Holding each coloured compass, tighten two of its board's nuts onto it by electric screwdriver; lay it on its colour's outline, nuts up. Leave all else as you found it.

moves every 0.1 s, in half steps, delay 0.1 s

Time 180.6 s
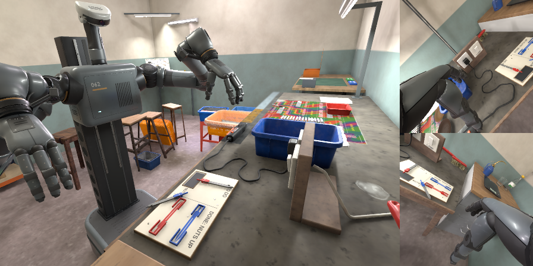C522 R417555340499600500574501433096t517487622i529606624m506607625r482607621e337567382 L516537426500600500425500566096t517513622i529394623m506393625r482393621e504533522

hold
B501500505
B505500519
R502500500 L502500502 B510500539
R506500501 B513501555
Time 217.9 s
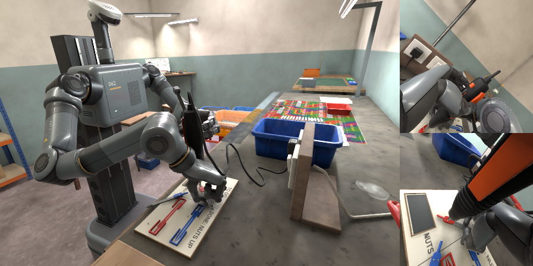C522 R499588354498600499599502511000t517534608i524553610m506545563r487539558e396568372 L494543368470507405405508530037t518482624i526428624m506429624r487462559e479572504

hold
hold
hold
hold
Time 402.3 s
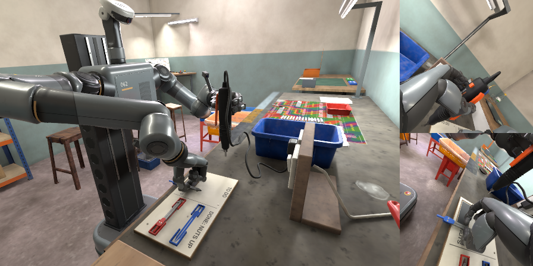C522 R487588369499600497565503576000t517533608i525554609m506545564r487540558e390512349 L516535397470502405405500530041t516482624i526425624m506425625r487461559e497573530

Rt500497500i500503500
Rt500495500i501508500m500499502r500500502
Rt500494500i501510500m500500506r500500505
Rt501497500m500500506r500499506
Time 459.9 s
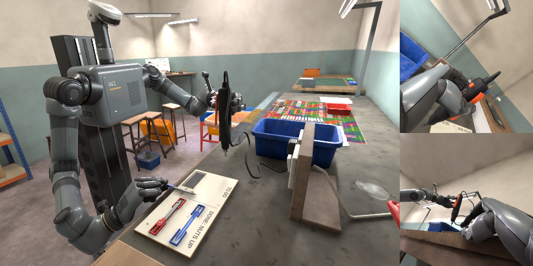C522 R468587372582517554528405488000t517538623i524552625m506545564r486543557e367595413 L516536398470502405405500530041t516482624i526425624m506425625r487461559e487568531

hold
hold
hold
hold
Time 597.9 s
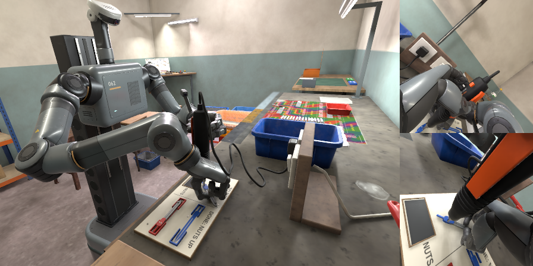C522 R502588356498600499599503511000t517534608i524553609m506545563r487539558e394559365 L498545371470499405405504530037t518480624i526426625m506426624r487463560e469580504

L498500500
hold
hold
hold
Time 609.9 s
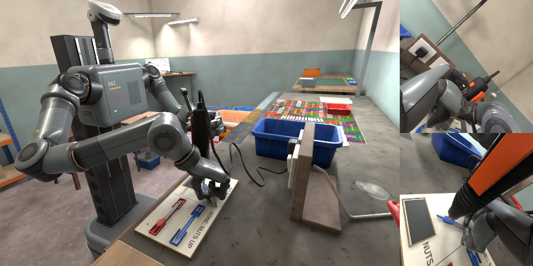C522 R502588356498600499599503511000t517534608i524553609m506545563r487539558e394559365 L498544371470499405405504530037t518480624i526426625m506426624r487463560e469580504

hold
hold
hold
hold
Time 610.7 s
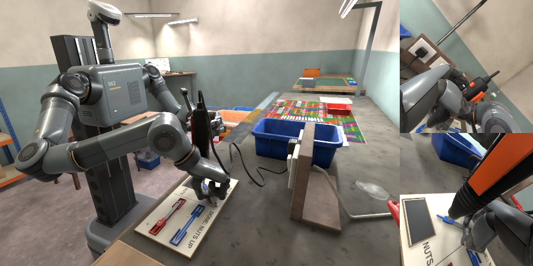C522 R502588356498600499599503511000t517534608i524553609m506545563r487539558e394559365 L498544371470499405405504530037t518480624i526426625m506426624r487463560e469580504

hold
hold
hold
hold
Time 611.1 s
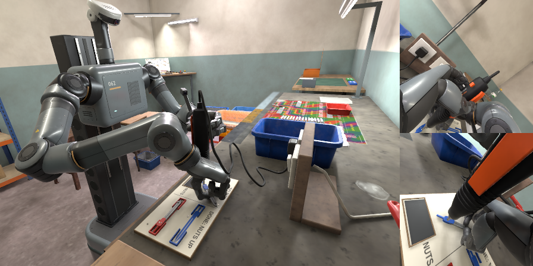C522 R502588356498600499599503511000t517534608i524553609m506545563r487539558e394559365 L498544371470499405405504530037t518480624i526426625m506426624r487463560e469580504

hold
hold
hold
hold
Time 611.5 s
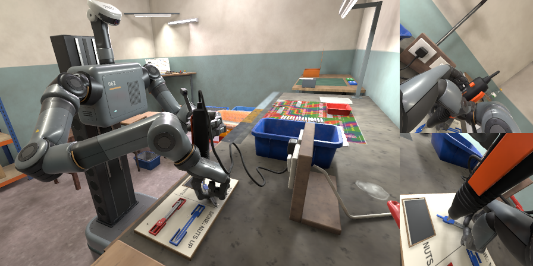C522 R502588356498600499599503511000t517534608i524553609m506545563r487539558e394559365 L498544371470499405405504530037t518480624i526426625m506426624r487463560e469580504

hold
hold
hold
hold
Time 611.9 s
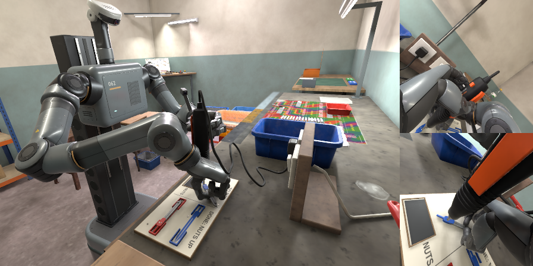C522 R502588356498600499599503511000t517534608i524553609m506545563r487539558e394559365 L498544371470499405405504530037t518480624i526426625m506426624r487463560e469580504

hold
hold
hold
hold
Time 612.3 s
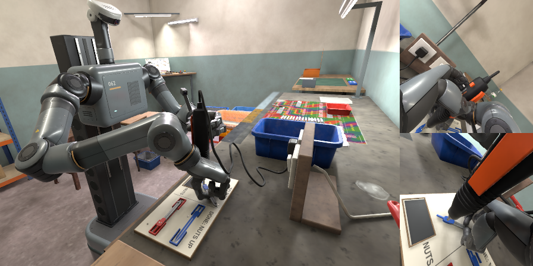C522 R502588356498600499599503511000t517534608i524553609m506545563r487539558e394559365 L498544371470499405405504530037t518480624i526426625m506426624r487463560e469580504

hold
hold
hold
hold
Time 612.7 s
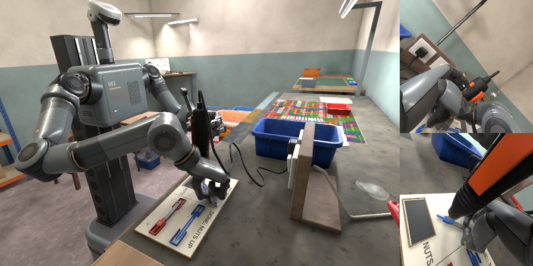C522 R502588356498600499599503511000t517534608i524553609m506545563r487539558e394559365 L498544371470499405405504530037t518480624i526426625m506426624r487463560e469580504

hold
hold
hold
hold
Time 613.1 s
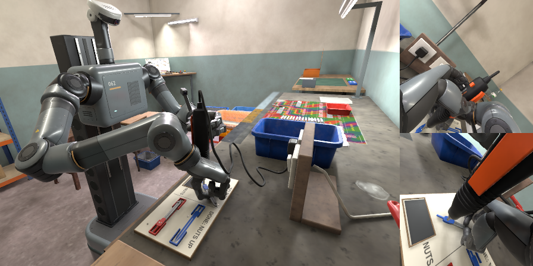C522 R502588356498600499599503511000t517534608i524553609m506545563r487539558e394559365 L498544371470499405405504530037t518480624i526426625m506426624r487463560e469580504

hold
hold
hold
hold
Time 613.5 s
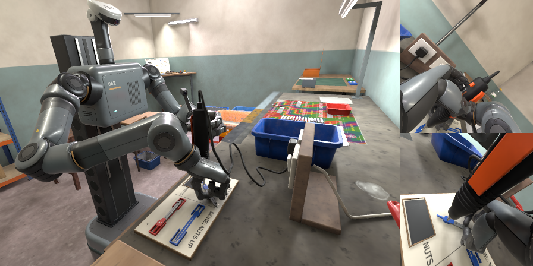C522 R502588356498600499599503511000t517534608i524553609m506545563r487539558e394559365 L498544371470499405405504530037t518480624i526426625m506426624r487463560e469580504

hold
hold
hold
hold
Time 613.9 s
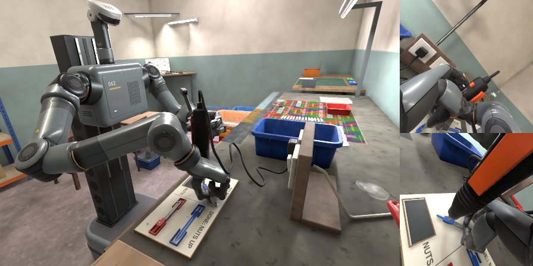C522 R502588356498600499599503511000t517534608i524553609m506545563r487539558e394559365 L498544371470499405405504530037t518480624i526426625m506426624r487463560e469580504

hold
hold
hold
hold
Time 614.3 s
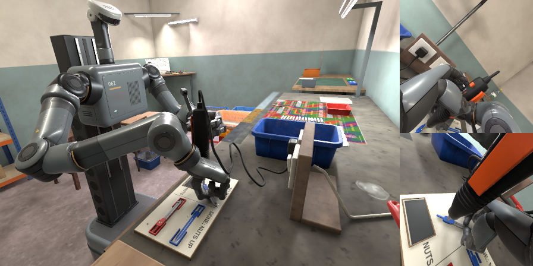C522 R502588356498600499599503511000t517534608i524553609m506545563r487539558e394559365 L498544371470499405405504530037t518480624i526426625m506426624r487463560e469580504

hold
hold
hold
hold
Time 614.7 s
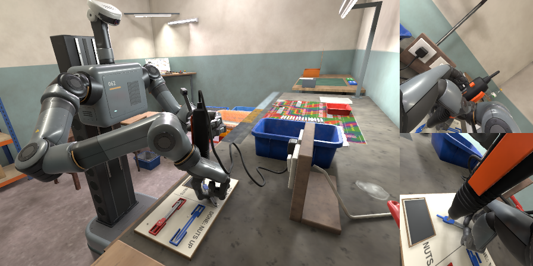C522 R502588356498600499599503511000t517534608i524553609m506545563r487539558e394559365 L498544371470499405405504530037t518480624i526426625m506426624r487463560e469580504

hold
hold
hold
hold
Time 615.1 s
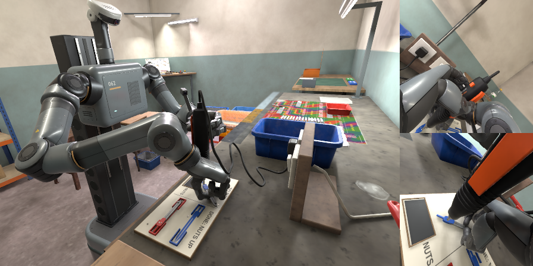C522 R502588356498600499599503511000t517534608i524553609m506545563r487539558e394559365 L498544371470499405405504530037t518480624i526426625m506426624r487463560e469580504

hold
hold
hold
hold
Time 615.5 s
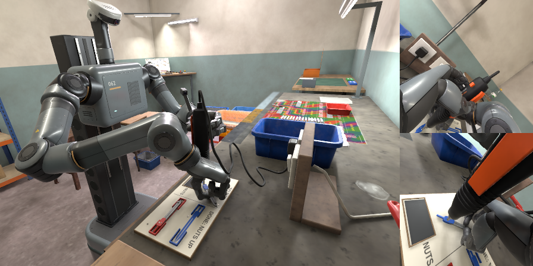C522 R502588356498600499599503511000t517534608i524553609m506545563r487539558e394559365 L498544371470499405405504530037t518480624i526426625m506426624r487463560e469580504

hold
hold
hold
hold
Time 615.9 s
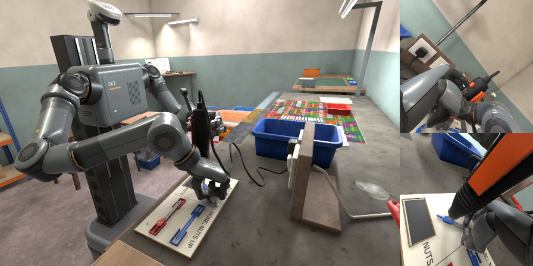C522 R502588356498600499599503511000t517534608i524553609m506545563r487539558e394559365 L498544371470499405405504530037t518480624i526426625m506426624r487463560e469580504

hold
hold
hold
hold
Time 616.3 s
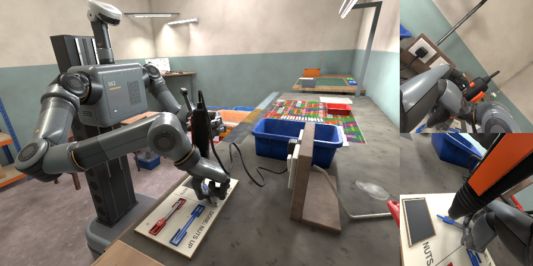C522 R502588356498600499599503511000t517534608i524553609m506545563r487539558e394559365 L498544371470499405405504530037t518480624i526426625m506426624r487463560e469580504

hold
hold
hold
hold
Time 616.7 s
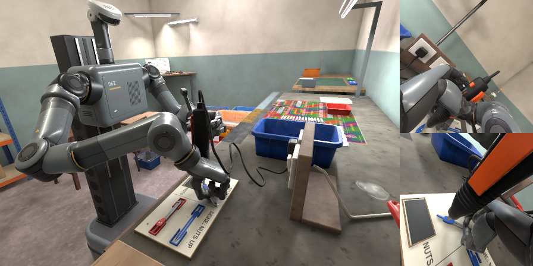C522 R502588356498600499599503511000t517534608i524553609m506545563r487539558e394559365 L498544371470499405405504530037t518480624i526426625m506426624r487463560e469580504

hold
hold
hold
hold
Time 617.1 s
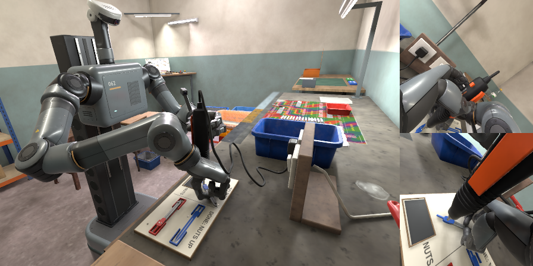C522 R502588356498600499599503511000t517534608i524553609m506545563r487539558e394559365 L498544371470499405405504530037t518480624i526426625m506426624r487463560e469580504

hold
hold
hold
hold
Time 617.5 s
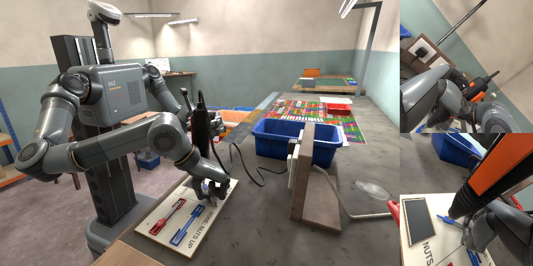C522 R502588356498600499599503511000t517534608i524553609m506545563r487539558e394559365 L498544371470499405405504530037t518480624i526426625m506426624r487463560e469580504

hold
L500496500
L500494500
L500492502
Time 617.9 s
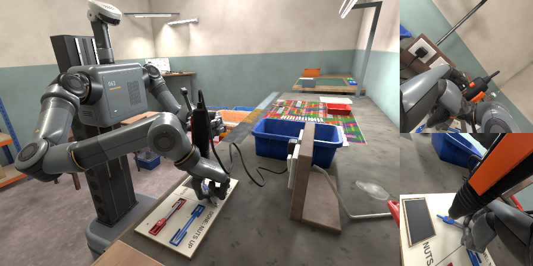C522 R502588356498600499599503511000t517534608i524553609m506545563r487539558e394559365 L498543371470499405405504530037t518480624i526426625m506426624r487463560e470579504

hold
hold
hold
hold
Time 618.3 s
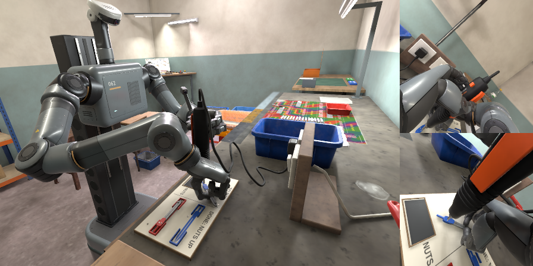C522 R502588356498600499599503511000t517534608i524553609m506545563r487539558e394559365 L498543371470499405405504530037t518480624i526426625m506426624r487463560e470579504

hold
hold
hold
hold
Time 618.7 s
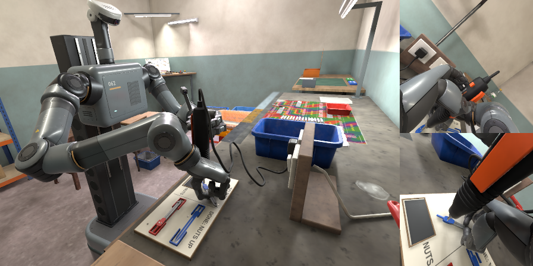C522 R502588356498600499599503511000t517534608i524553609m506545563r487539558e394559365 L498543371470499405405504530037t518480624i526426625m506426624r487463560e470579504

hold
hold
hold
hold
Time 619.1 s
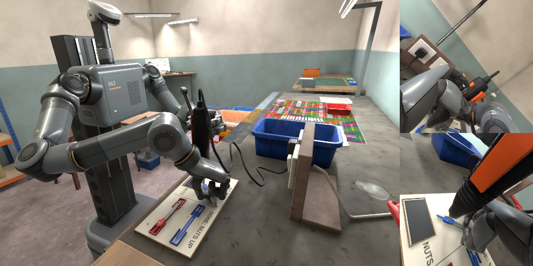C522 R502588356498600499599503511000t517534608i524553609m506545563r487539558e394559365 L498543371470499405405504530037t518480624i526426625m506426624r487463560e470579504

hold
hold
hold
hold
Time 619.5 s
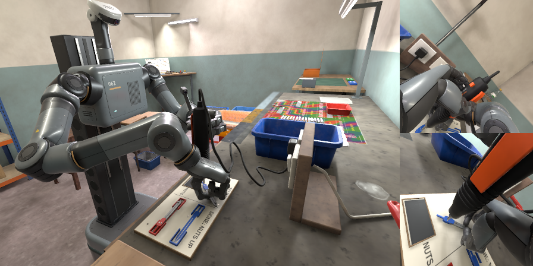C522 R502588356498600499599503511000t517534608i524553609m506545563r487539558e394559365 L498543371470499405405504530037t518480624i526426625m506426624r487463560e470579504

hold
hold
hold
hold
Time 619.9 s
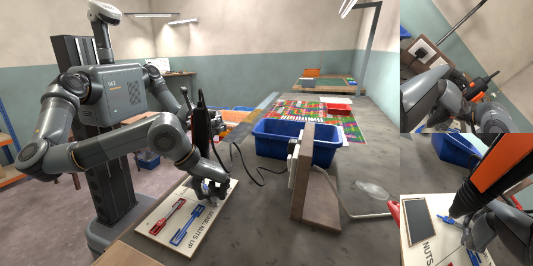C522 R502588356498600499599503511000t517534608i524553609m506545563r487539558e394559365 L498543371470499405405504530037t518480624i526426625m506426624r487463560e470579504

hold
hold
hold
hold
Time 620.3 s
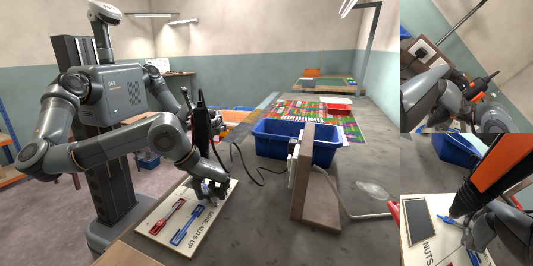C522 R502588356498600499599503511000t517534608i524553609m506545563r487539558e394559365 L498543371470499405405504530037t518480624i526426625m506426624r487463560e470579504

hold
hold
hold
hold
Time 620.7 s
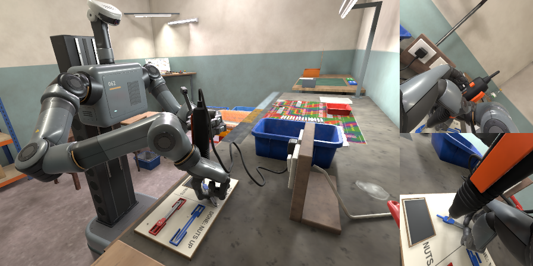C522 R502588356498600499599503511000t517534608i524553609m506545563r487539558e394559365 L498543371470499405405504530037t518480624i526426625m506426624r487463560e470579504

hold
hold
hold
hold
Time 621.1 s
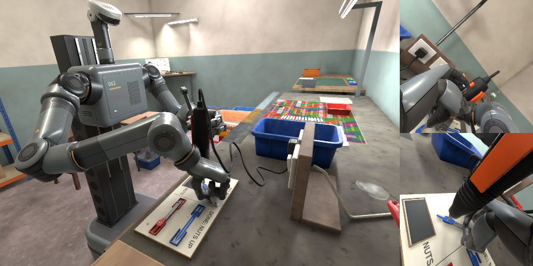C522 R502588356498600499599503511000t517534608i524553609m506545563r487539558e394559365 L498543371470499405405504530037t518480624i526426625m506426624r487463560e470579504

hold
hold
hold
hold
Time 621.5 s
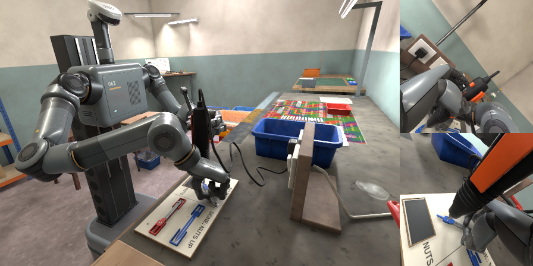C522 R502588356498600499599503511000t517534608i524553609m506545563r487539558e394559365 L498543371470499405405504530037t518480624i526426625m506426624r487463560e470579504

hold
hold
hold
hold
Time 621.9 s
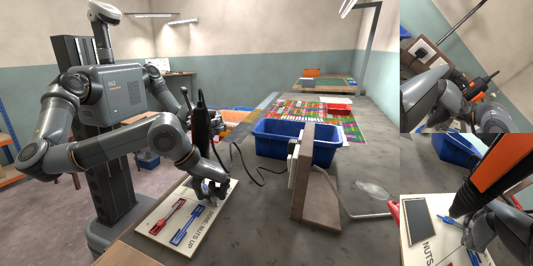C522 R502588356498600499599503511000t517534608i524553609m506545563r487539558e394559365 L498543371470499405405504530037t518480624i526426625m506426624r487463560e470579504

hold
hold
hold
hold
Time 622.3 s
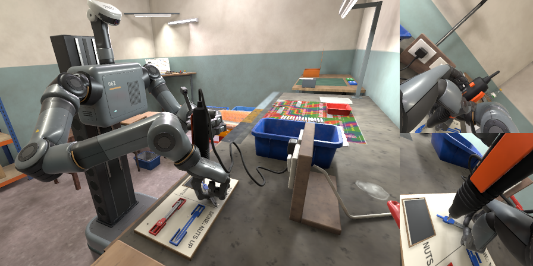C522 R502588356498600499599503511000t517534608i524553609m506545563r487539558e394559365 L498543371470499405405504530037t518480624i526426625m506426624r487463560e470579504

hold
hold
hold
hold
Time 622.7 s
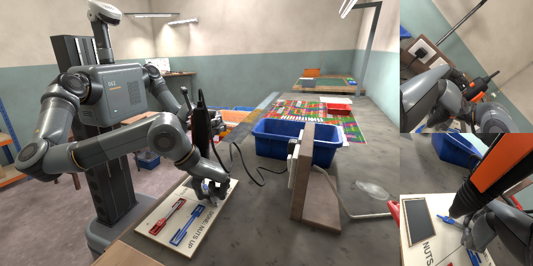C522 R502588356498600499599503511000t517534608i524553609m506545563r487539558e394559365 L498543371470499405405504530037t518480624i526426625m506426624r487463560e470579504

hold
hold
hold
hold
